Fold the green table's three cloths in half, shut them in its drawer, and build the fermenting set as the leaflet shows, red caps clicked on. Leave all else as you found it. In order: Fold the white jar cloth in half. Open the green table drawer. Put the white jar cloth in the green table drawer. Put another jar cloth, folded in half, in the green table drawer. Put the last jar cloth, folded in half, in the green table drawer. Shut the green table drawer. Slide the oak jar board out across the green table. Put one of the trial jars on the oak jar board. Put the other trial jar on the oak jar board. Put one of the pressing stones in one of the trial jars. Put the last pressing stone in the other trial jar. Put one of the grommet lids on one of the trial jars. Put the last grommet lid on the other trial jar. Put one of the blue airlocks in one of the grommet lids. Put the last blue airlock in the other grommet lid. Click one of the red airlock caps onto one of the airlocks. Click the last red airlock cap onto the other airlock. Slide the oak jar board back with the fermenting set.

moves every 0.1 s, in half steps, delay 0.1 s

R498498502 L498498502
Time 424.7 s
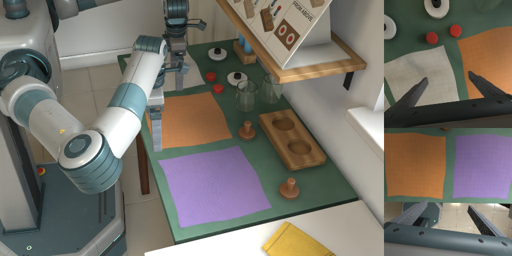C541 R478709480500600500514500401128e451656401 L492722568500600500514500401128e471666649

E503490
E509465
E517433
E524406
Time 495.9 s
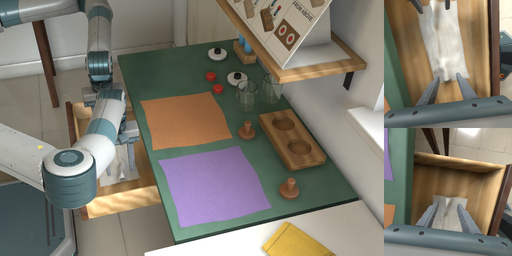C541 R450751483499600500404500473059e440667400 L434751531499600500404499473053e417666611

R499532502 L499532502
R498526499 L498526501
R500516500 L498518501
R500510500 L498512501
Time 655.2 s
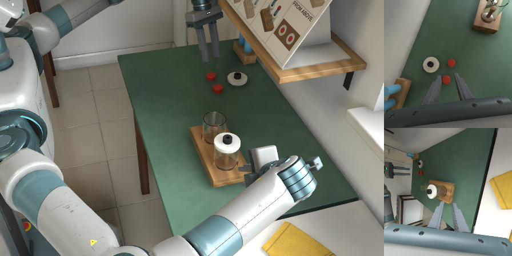C541 R535697428482571568519571432026e475662338 L525708577519595474423499437040e433665624

L605540517501512498500
L586538504
L562534491502504499500
L544532483
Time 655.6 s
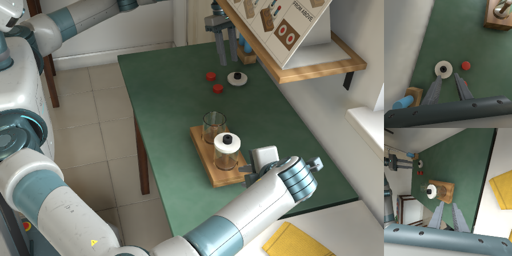C541 R535697428481571568519571432026e475662338 L542716580518594472418498442040e447668613

L534528480
L522520485
L512510493
hold
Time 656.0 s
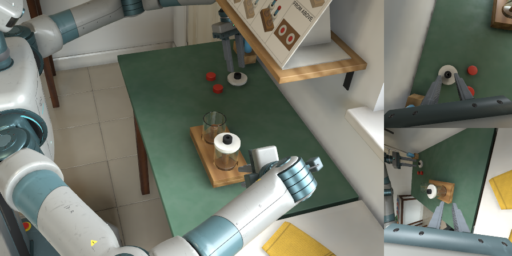C541 R535697428481571568519571432026e475662338 L546719577518595473418499442040e450669610

hold
hold
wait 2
L499510496499500498500
L503522490
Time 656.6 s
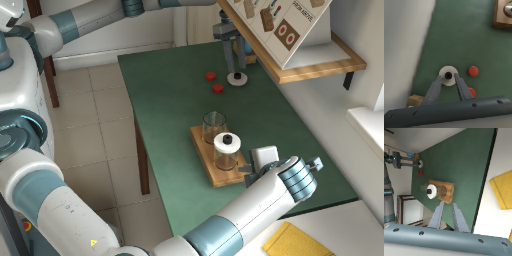C541 R535697428481571568519571432026e475662338 L547720577519595474418500442040e451669610

L504532486497500497500
L506532485
L503522488
L502512494
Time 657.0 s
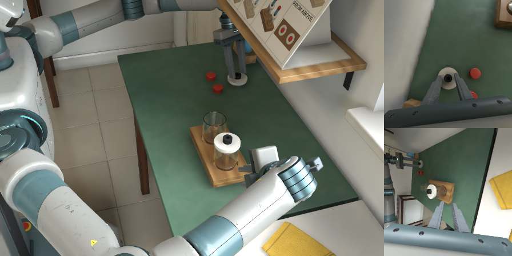C541 R535697428481571568519571432026e475662338 L548724575520594472418500442040e451672610

hold
hold
hold
L498498501500500500460
hold
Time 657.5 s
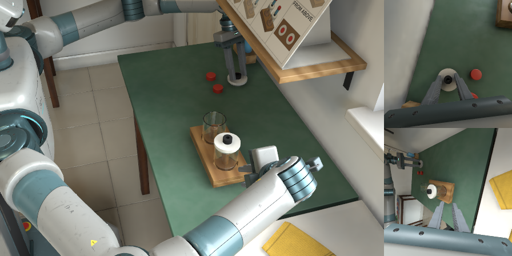C541 R535697428481571568519571432026e475662338 L548726574520594472418500442040e451673609

hold
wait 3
L494492507
L491484512
L488476515
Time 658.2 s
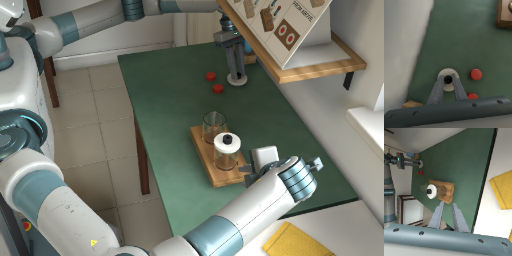C541 R535697428481571568519571432026e475662338 L548725574520594472418500442025e451673609

L483472516
L461460517e475478524
L436450516
L415440515
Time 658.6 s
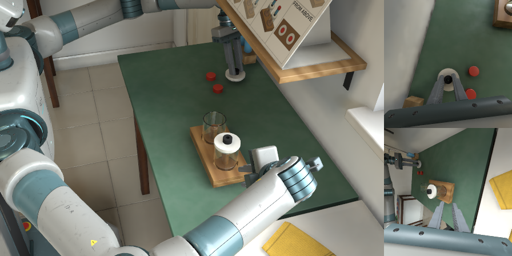C541 R535697428481571568519571432026e475662338 L544721577520594472418500442025e447670614

L408438511
L410446497498496501500
L414452480498494501500
L418460466499490502500e450482532
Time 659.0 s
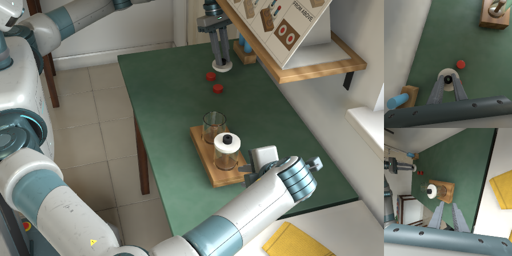C541 R535697428481571568519571432026e475662338 L532712579521594473419501441025e438667621

L419462460499488502500
L418464458499488502500
L423462453499488502500
L441466427499486502500
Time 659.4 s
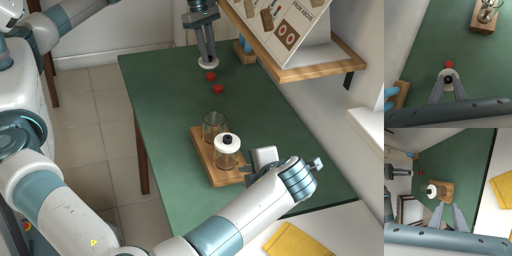C541 R535697428481571568519571432026e475662338 L520706573522594474423501437025e430664626

L461466397498484501500
L478470372499482502500e548472467
L485470362500480500500e562462454
L487470358500480500500
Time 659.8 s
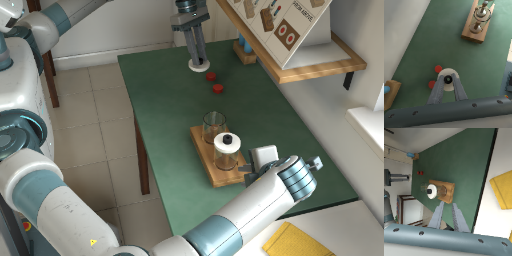C541 R535697428481571568519571432026e476662338 L512701559524594476429500430025e431661625

L489470359498480499500
L498476367498482499500
L509484378498484499500
L518488385498486499500
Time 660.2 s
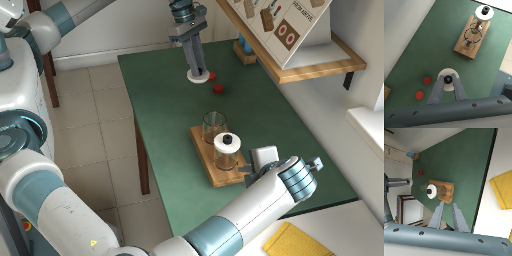C541 R535697428481571568519571432026e476662338 L511697536526594479437500422025e442655615

L523490390498486499500e571472419
L523492390498486499500
L523490390500486500500
L524490391501486498500
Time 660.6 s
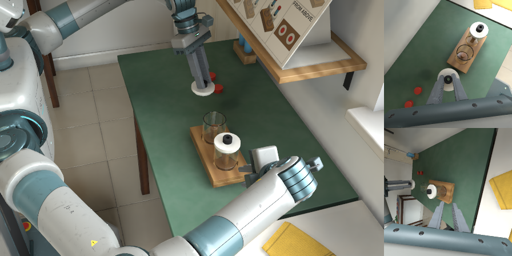C541 R535697428481571568519571432026e476662338 L515696518528594481443500418025e454650603

L523492395501486498500
L519498410
L517502428
L515504442
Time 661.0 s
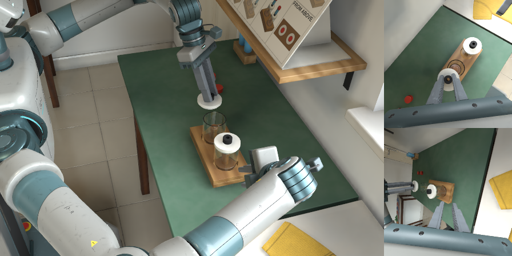C541 R535697428481571568519571432026e476662338 L519695501529594483450500414025e464647588

L511506449
L507504465
hold
L500498494
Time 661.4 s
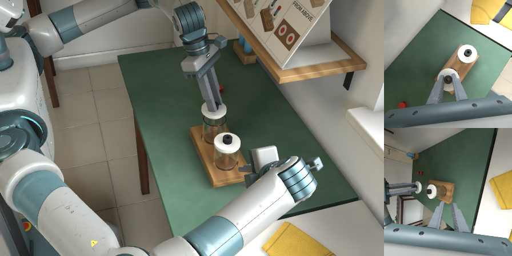C541 R535697428481571568519571432026e476662338 L522696492529594483450500413025e468647580

hold
hold
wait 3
L498498501
hold
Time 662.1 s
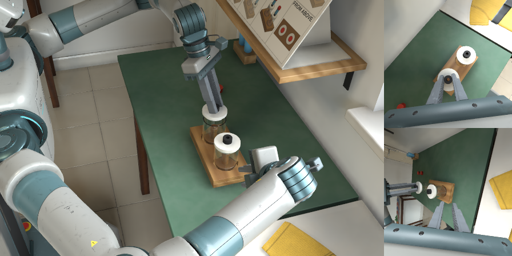C541 R535697428481571568519571432026e476662338 L522696491530594483450500413025e468647580

L498500501
L498506501
L498512499e500502500
L498516499e502508499
L498514501e502508499
L498510501e502508499
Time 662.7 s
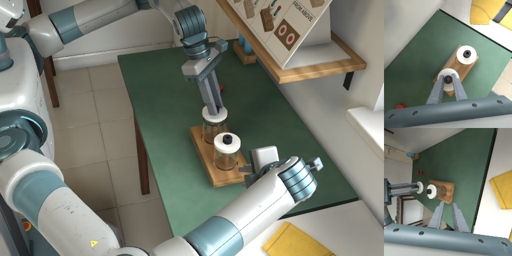C541 R535697428481571568519571432026e476662338 L522698491530594483450500413025e468647580

hold
hold
hold
L498502501
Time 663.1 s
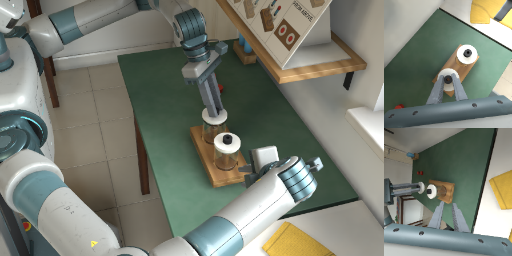C541 R535697428481571568519571432026e476662338 L522699491530594483450500413025e468648580

L498508501
hold
hold
hold
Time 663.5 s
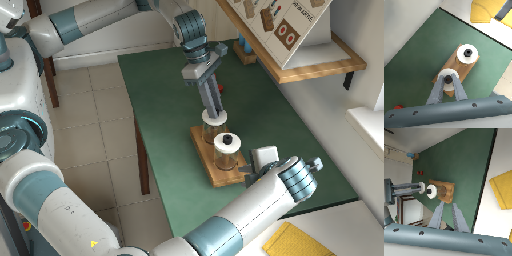C541 R535697428481571568519571432026e476662338 L522701491530594483450500413025e469649580

hold
L498502501
L498506501
L498510501
L498512501
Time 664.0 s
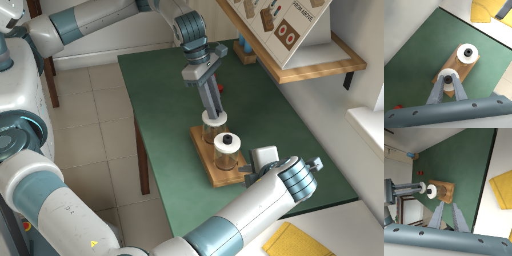C541 R535697428481571568519571432026e476662338 L522701491530594483450500413025e469649580

L498512501
L498514501
hold
hold
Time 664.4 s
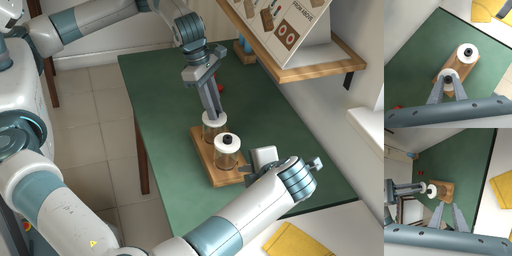C541 R535697428481571568519571432026e476662338 L522702491530594483450500413025e469649581

hold
L498508501
L498502501499500502517
L498500501
hold
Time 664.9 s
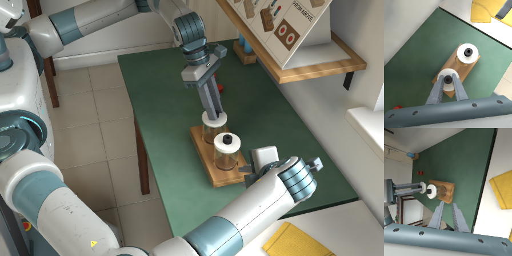C541 R535697428481571568519571432026e476662338 L522702491530594483450500413041e469650581

hold
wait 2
L495486505
L490470506
L488458507
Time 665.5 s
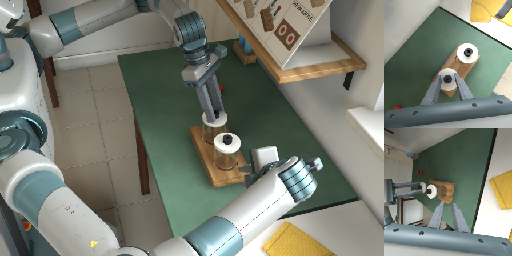C541 R535697428481571568519571432026e476662338 L521701492530594483450500413042e468649581

L486454515500498500500
L479466548500494500500
L475480588500488500500
L469492620500484500500e445502593
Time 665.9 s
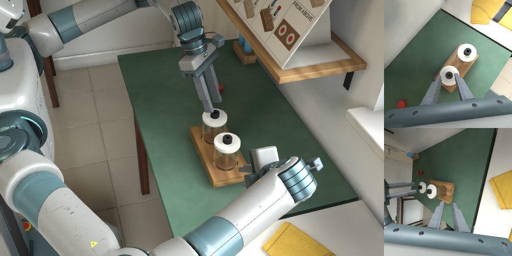C541 R535697428481571568519571432026e476662338 L519695495530594483452500412042e467646583

L465496634500482500500e434504601
L464498637500482500500e428506601
L464498637500482500500e426510594
L466498638502482501500e422516593
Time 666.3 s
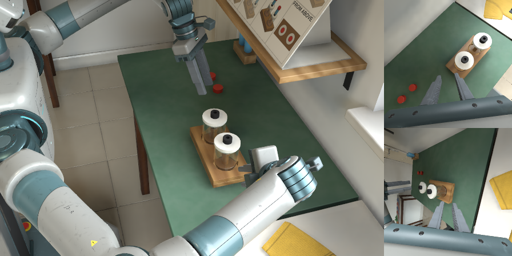C541 R535697428481571568519571432026e476662338 L514695516532594486460500408042e457647598

L465500640502480501500e417516590
L465500640499480502500e414516583
L467500640499480502500
L483502642499480502500
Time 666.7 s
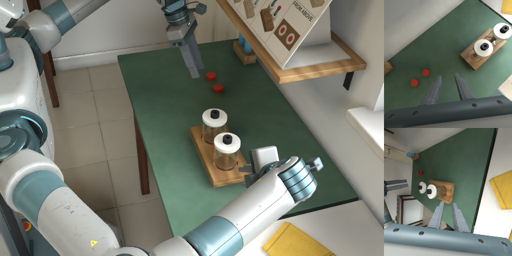C541 R535697428481571568519571432026e475662338 L509695538533594489470500404042e443649613

L501506645502478501500
L515510647502476501500
L523512649502474501500
L525510649500474500500e445518535
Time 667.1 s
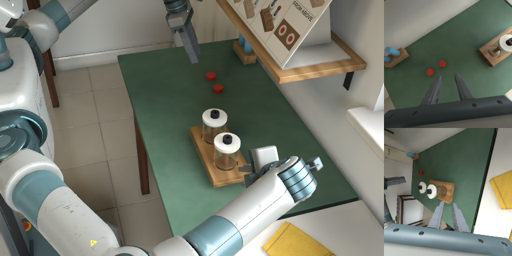C541 R535697428481571568519571432026e476662338 L510696564534594494484500401042e428654625

L525510649500474500500
L525510649501474498500
L529512644502474499500
L548512618502478499500
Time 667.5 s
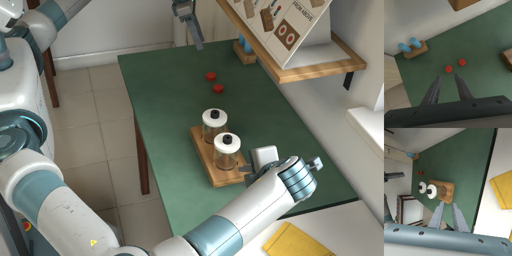C541 R535697428481571568519571432026e476662338 L515698588534594498498499400042e420656630

L570512587502482501500
L589510565502484501500e558500470
L596512550502484501500e566494461
L599510547502484499500
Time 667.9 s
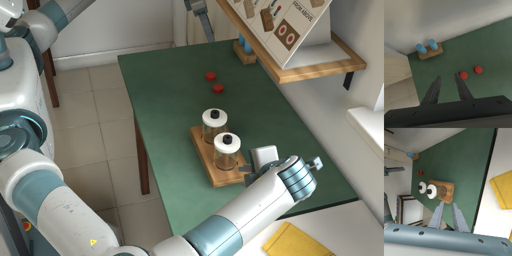C541 R535697428481571568519571432026e476662338 L527700600533594502508499400042e427657627

L600510545502486499500
L600510545503486497500
L597510542501486498500
L581510531
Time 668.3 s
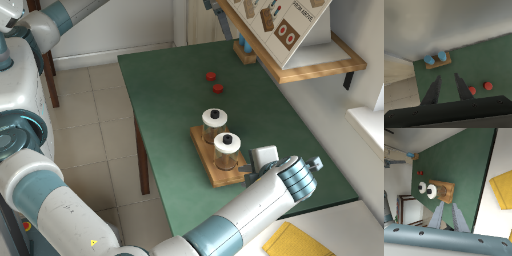C541 R535697428481571568519571432026e475662338 L543702608533594505515500401042e439657619

L563508521
L549508511
L544508507
L540510506
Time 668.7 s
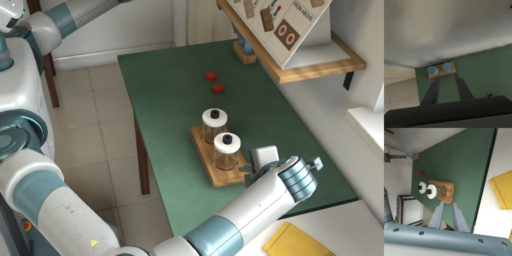C541 R535697428481571568519571432026e475662338 L552704611533594505518499402042e445657614

L537510508
L526506505
hold
hold
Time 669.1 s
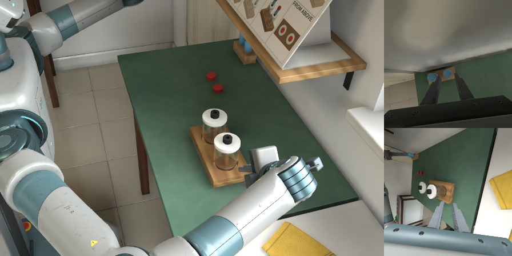C541 R535697428481571568519571432026e475662338 L557705612533594505518499402042e451658609

hold
hold
hold
hold
L498498499
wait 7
L502512501
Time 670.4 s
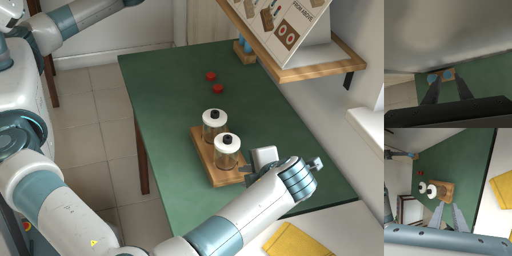C541 R535697428481571568519571432026e475662338 L558705612533594506518500402042e451658608

L508526502
L512538503
L514540504
L514540504
